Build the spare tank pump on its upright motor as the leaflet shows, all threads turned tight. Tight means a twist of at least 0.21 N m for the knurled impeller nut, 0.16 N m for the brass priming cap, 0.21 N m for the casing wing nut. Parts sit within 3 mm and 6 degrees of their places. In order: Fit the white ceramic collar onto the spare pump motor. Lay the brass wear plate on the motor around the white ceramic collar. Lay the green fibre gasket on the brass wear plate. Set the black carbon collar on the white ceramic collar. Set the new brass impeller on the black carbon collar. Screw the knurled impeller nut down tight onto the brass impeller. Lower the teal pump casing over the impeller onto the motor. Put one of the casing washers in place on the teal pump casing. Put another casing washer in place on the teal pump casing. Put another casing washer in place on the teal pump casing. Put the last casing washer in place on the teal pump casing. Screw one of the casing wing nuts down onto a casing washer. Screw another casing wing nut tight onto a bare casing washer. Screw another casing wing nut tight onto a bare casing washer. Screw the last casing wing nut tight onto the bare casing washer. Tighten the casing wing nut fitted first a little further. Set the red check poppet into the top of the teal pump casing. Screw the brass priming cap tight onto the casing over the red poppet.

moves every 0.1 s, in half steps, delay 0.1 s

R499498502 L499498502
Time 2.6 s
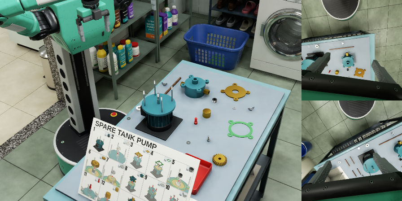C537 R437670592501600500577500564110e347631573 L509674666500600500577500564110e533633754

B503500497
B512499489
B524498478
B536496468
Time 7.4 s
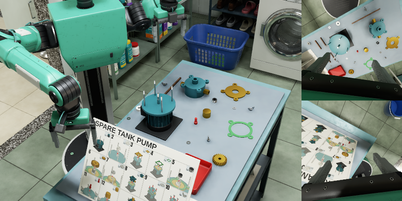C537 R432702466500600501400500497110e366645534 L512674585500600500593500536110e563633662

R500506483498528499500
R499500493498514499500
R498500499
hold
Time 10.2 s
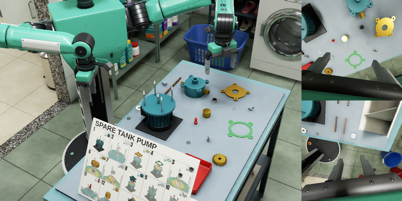C537 R436702533499600499488498401044e344636541 L566711580499600501593501536110e575660673

R516546614502422501500e539516483
R527552610502424501500e558518480
R537556606503426499500e573522480
R544560598503428499500e588526480
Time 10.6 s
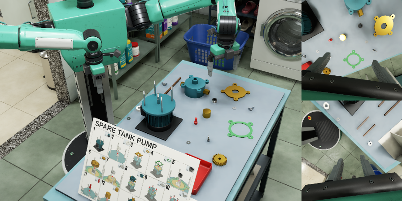C537 R440711556499600499544499410044e351638538 L568713579500600500593500536110e575661673

R551562592503430499500e602532483
R559566584503432499500
R564570578501436498500
R569572569501442498500
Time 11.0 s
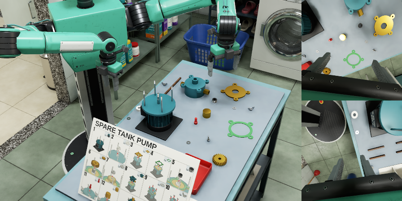C537 R451725576500600500583500444044e372644535 L568713579500600500593500536110e575661672

R570576561500448500500
R570582550500452500500e609556514
R567584542501458498500e596558518
R553580530501468498500
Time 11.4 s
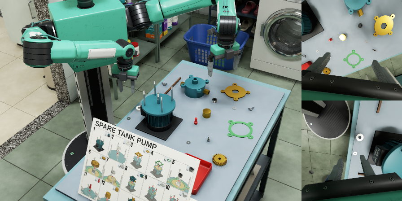C537 R466742588500600499598500480044e397655536 L568713579500600500593500536110e575661672

R537574521501478498500
R518558509
R505540504
R499520502499500497500
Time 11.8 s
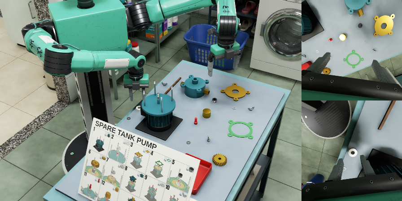C537 R475757593500600500600500498044e409666539 L568713579500600500593500536110e575661672

R497506501 L497498501
hold
R498498499500500500500
hold
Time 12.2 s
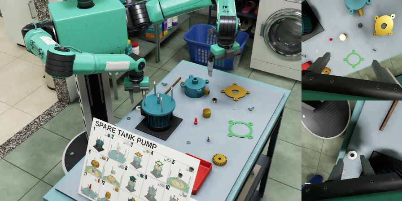C537 R476760593501600500600499498044e410668539 L568713579500600500593500536110e575661672

hold
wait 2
L495496502
L493494501
hold
